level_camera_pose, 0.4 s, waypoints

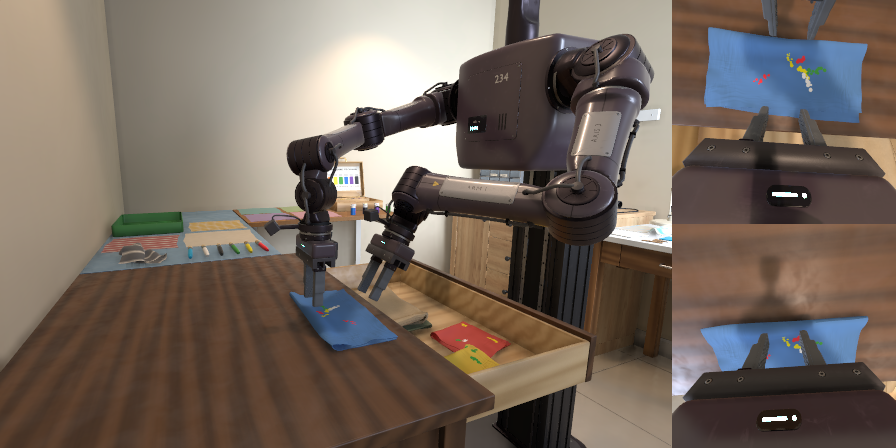R -46 277 733, -4 100 -1, -39 0 92, 44. L 73 283 779, -46 87 -20, -38 0 92, 44. Base. Camera 451, 0 17 99, 100 0 0
R489569433496600499461500592044 L518571445454587480462500592044 B500500500

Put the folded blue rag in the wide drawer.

R489578433 L516578444
